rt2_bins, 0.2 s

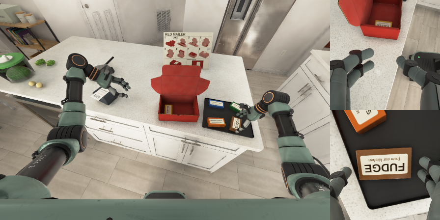R 520 -448 43, 9 19 -98, 89 -45 0, 112, tips 0 -66 145, 12 64 147, -12 64 147. L 613 211 212, 4 -71 -71, -100 -4 -2, 37, tips 0 28 145, 12 -26 147, -12 -26 146. Base. Head 0 52. Camera 130 -1 668, 61 0 -79, 0 -100 0

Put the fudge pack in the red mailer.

0 128 128 121 128 128 128 28 128 128 128 128 128 128 128 128 128 128 128 128 128 128 128 181 128 128 128 128 128 128 128 128 128 128 128 128 128 128
